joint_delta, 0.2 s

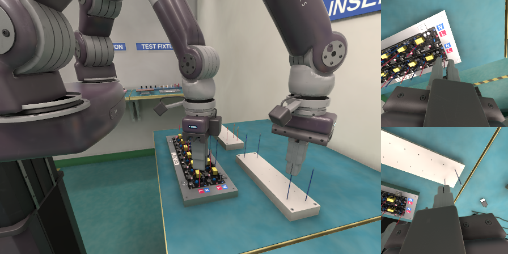R joints 6 39 27 77 0 37 -39, 511 -241 106, 0 0 -100, 54 -84 0, 0. L joints -52 37 29 81 0 33 20, 330 -151 95, 0 0 -100, -53 -85 0, 12. Torso joints 880. Base. Camera 228 -516 326, 20 92 -35, 97 -22 -2

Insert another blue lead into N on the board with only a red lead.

R500474491511503525498500 L503466489516500529496500 B500500500
